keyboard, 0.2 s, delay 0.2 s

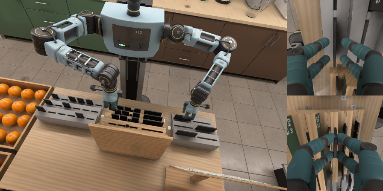R -95 697 424, -1 100 1, 15 0 99, 0, tips 19 -7 131, 19 10 132, -19 8 131, -19 -9 131. L 340 838 464, 0 100 0, -14 0 -99, 19, tips 19 18 131, 19 -18 131, -19 -17 131, -19 18 131. Base. Camera 1754, 7 82 57, 100 -9 0

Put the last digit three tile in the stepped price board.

R> d32 r2 s25 x1
